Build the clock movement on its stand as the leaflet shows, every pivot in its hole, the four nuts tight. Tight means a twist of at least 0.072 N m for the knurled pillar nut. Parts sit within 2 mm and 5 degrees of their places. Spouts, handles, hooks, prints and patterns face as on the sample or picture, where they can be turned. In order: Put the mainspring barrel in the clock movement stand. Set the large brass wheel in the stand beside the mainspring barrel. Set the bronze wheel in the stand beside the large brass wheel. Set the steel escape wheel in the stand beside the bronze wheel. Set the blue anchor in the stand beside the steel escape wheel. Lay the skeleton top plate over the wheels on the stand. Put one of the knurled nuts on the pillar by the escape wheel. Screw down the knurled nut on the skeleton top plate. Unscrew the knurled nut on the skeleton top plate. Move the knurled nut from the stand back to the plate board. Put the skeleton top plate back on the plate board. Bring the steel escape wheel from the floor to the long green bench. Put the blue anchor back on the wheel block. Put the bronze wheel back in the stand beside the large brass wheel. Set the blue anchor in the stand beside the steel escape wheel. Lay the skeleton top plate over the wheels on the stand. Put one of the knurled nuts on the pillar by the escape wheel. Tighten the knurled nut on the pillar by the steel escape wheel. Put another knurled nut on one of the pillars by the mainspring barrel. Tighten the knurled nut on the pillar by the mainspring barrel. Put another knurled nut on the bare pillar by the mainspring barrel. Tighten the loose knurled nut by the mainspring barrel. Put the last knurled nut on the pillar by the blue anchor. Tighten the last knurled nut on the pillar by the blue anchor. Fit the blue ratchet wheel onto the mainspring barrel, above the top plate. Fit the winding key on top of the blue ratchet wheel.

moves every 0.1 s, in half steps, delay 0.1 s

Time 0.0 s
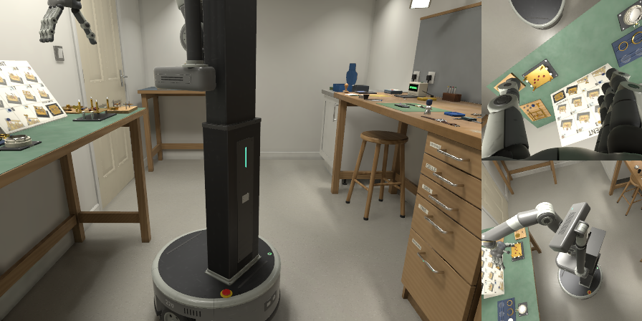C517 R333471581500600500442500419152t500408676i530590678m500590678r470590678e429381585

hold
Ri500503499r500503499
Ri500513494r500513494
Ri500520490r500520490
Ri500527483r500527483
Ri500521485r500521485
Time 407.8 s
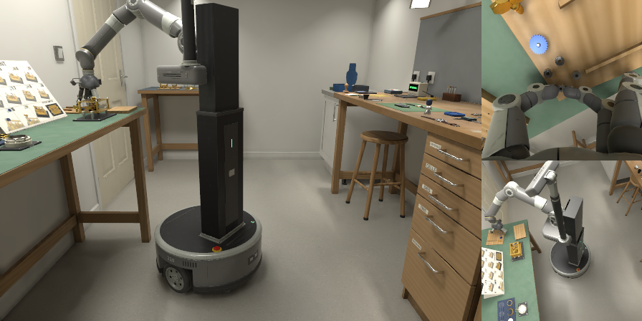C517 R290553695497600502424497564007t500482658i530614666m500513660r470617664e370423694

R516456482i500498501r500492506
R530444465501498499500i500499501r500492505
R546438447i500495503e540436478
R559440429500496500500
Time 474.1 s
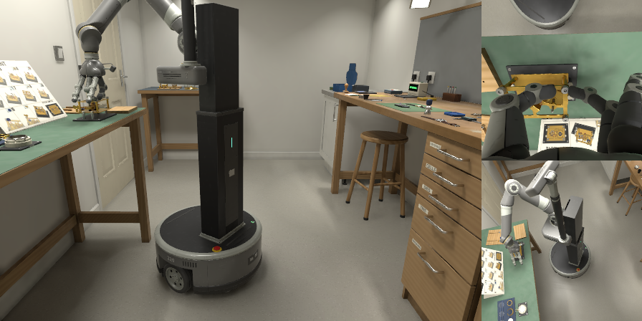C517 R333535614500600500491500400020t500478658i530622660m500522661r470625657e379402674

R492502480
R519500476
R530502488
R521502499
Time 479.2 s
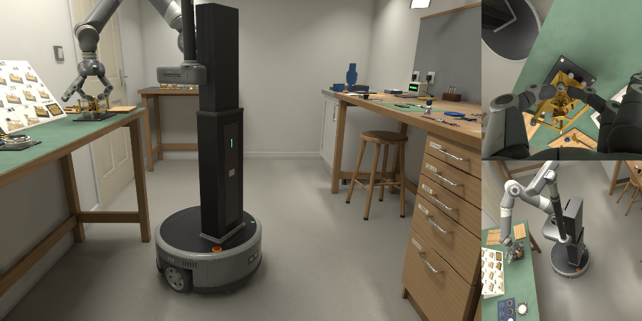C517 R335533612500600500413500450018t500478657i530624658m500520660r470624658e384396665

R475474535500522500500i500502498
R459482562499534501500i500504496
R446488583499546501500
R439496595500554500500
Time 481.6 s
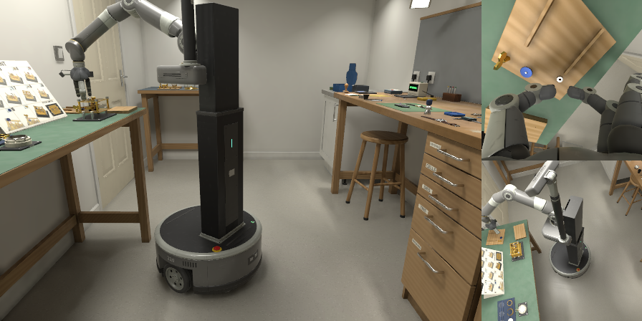C517 R281543694499600504458496591018t500478657i530622659m500520660r470624657e366424687

hold
R500500497
hold
hold
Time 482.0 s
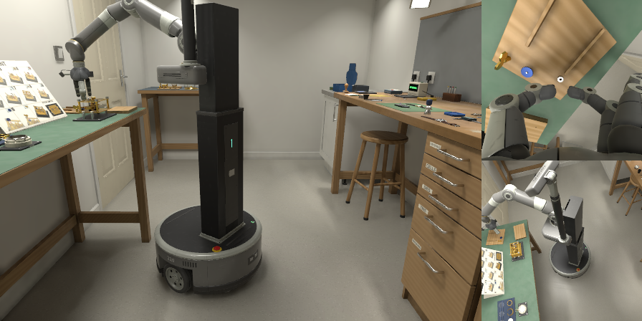C517 R281543694499600504458496591018t500478657i530622659m500520660r470624657e366424686

hold
R503514503497500500500
R503530503
R503540503
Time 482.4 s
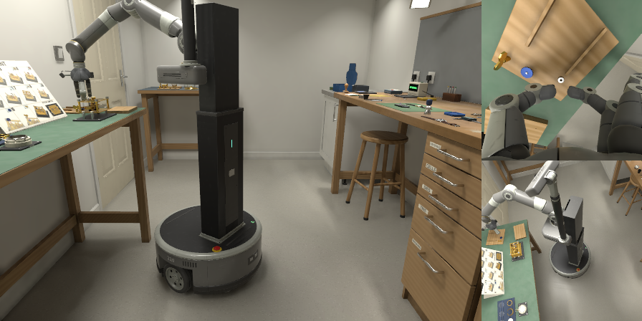C517 R281546694499600503458497591018t500478657i530622659m500520660r470624657e366425687

R501540501
R501534499
R500522500
R501512501
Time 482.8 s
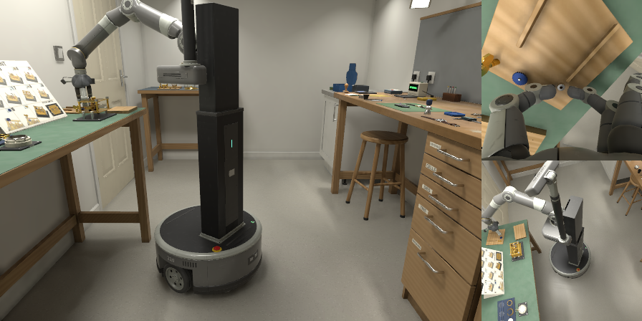C517 R281554694499600502458497591018t500478657i530622659m500520660r470624657e364429688

hold
hold
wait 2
Rt500504500i500503497m500496500
Rt500505500
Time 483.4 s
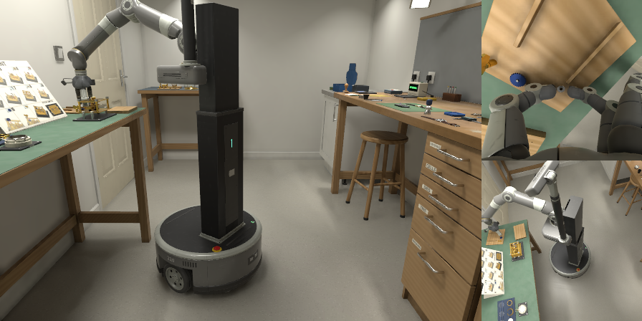C517 R281554694499600503458497591017t500479657i530622660m500519660r470624657e364429688

Rm500496500
Rt500504500i500503497m500496500
Rm500496500
Rt500503500m500496500
Rt500500499m500499499
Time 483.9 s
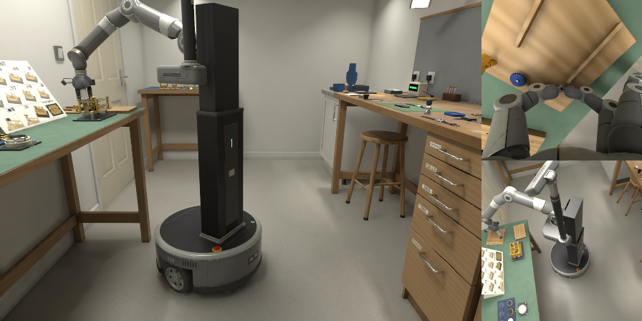C517 R281554694499600503458497591007t500484658i530621661m500514660r470624657e364429688

Rt500501498i500501499m500496497r500494505
R501498499i500497503r500493506
R503486497500498500500t500503499i500494504m500495498r500492506
R504472493500492500500i500494504m500496499r500492506
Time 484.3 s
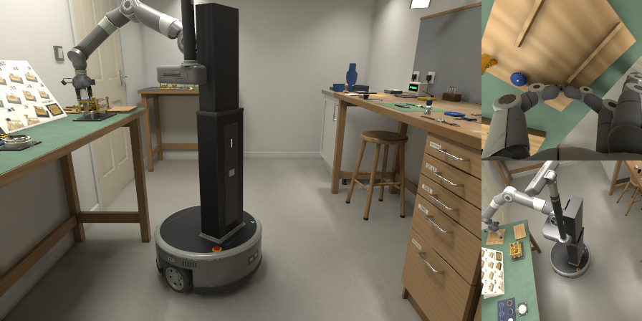C517 R281553694499600503457497590007t500483657i530617664m500514659r470618663e364428688

R516462476500472500500i500494504r500492506
R529454455500452500500i500492505r500492505
R541450438500434500500i500492505m500495498r500492505
R548450429500424500500i500492505r500492505e541444499
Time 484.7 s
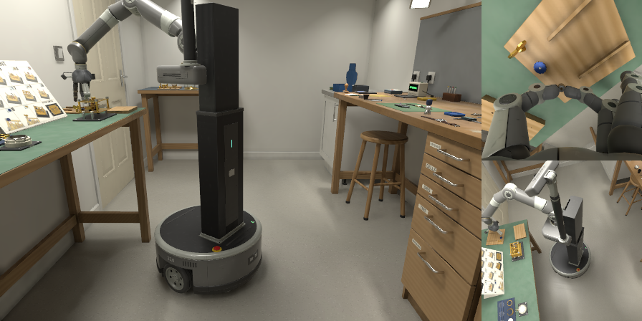C517 R287543685497600502429497571007t500483658i530608670m500514660r470608669e370418687

R549454424500420500500i500493504r500492504e540450501
R549458427500420497500e537456498
R548462426500420497500e533462496
R548464426499420499500e533466496
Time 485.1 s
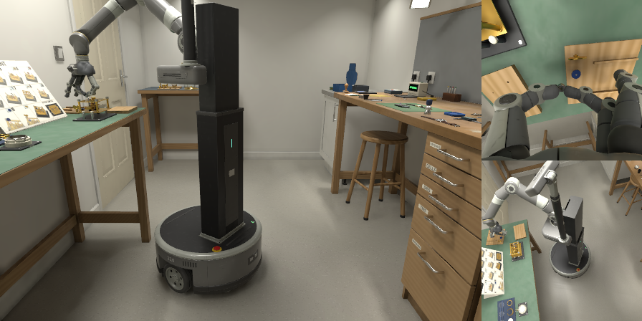C517 R298534668496600501401496516007t500483658i530601673m500514660r470600673e379407686

R548466426499420499500e530470496
R549468424500420497500e527474496
R549472424500420497500
R548478429499422499500
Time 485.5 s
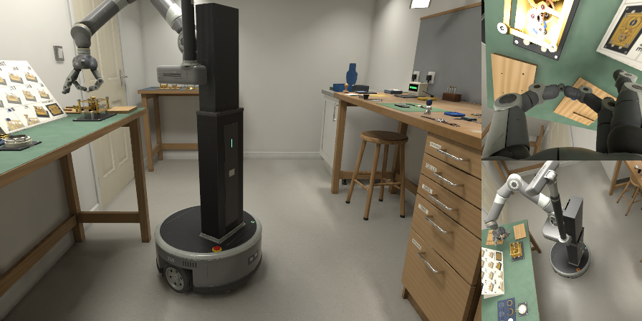C517 R309527651497600499411497455007t500483658i530601673m500514660r470600673e385401685

R539488440500432500500
R530500454500448500500
R516512473499472499500
R506520492500492497500
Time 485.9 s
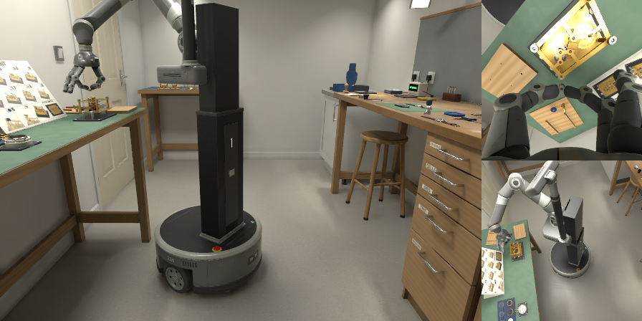C517 R316526641497600498435497424007t500483658i530601673m500514660r470600673e387399684

R501514499
hold
hold
hold
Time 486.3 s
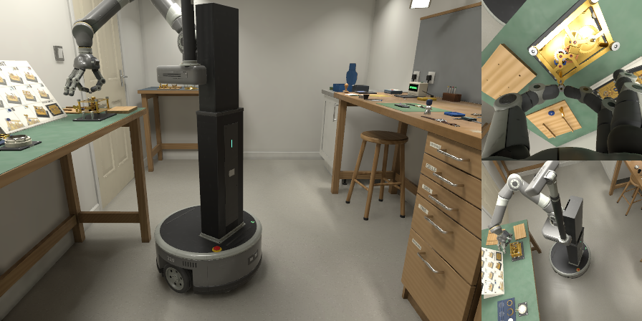C517 R316528641498600498436497424007t500483658i530601673m500514660r470600673e385400684

hold
hold
R499500501
hold
hold
